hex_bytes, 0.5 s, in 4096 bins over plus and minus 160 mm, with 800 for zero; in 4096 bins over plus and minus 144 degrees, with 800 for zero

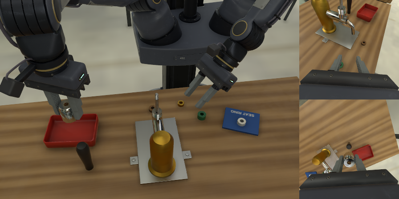R -183 431 379, 0 100 0, -95 0 31, 35. L 108 596 559, -60 73 -33, -48 0 88, 45. Camera 658, -3 73 68, 100 4 0

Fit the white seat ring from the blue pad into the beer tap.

800800800800800800C5F51046F4C786E80978694D
